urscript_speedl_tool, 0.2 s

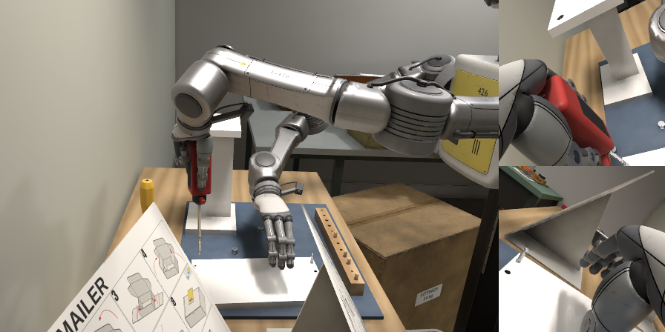R 96 525 848, 5 88 -47, 11 -47 -88, 99, tips 9 -7 132, 25 109 135, 7 108 136, -11 109 131. L -84 356 871, 7 100 4, 36 1 -93, 35, tips 14 -24 133, 26 -76 136, 7 -76 135, -11 -47 60. Base. Camera 590, 2 35 94, 100 -6 0

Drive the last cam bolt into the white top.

speedl(in_tool([0.000, 0.000, 0.000, 0.00, 0.00, 0.00]), a=5) # right
rq_move(0) # right
set_thumb([0.000, 0.000, 0.000]) # right
set_index([0.000, 0.000, 0.000]) # right
set_middle([0.000, 0.000, 0.000]) # right
set_ring([0.000, 0.000, 0.000]) # right
speedl(in_tool([-0.018, -0.003, 0.059, 0.00, 0.00, -0.04]), a=5) # left
rq_move(206) # left
set_thumb([0.000, 0.000, 0.000]) # left
set_index([0.000, 0.000, 0.000]) # left
set_middle([0.000, 0.000, 0.000]) # left
set_ring([0.000, 0.000, 0.000]) # left
set_base([0.000, 0.000, 0.00])
